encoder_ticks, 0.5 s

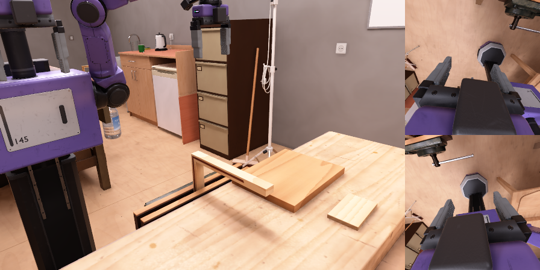R joints 136 16 88 74 74 144 -172, 423 -33 257, 0 0 -100, 0 -100 0, 94. L joints 160 -17 -56 84 67 -120 -9, 404 426 247, 0 0 -100, 0 -100 0, 94. Torso joints 674. Camera 1036 -137 318, -73 59 -36, 64 76 -5
3591,2234,3047,2889,2888,3687,86,94,3871,1851,1413,3007,2814,679,1949,94,674

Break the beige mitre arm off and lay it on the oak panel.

3590,2235,3046,2889,2888,3687,85,94,3860,1836,1455,3007,2854,722,1980,94,674
